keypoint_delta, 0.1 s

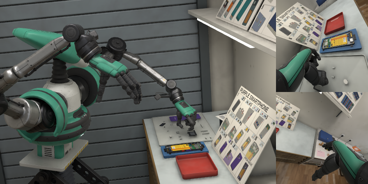R -88 349 1201, 0 100 0, 97 0 -25, 96, tips 15 -12 123, 21 106 124, 4 106 125, -13 107 122, -28 104 102. L 160 752 1951, 1 100 -2, -59 2 81, 26, tips 16 -19 107, 16 -76 107, 6 -44 74, -10 -40 66, -22 -39 60. Base. Camera 1650, -2 27 96, 100 9 0

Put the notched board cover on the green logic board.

R500500500 L508501513492501498510501502t500500500i500500500m499500500r500500500l500500500
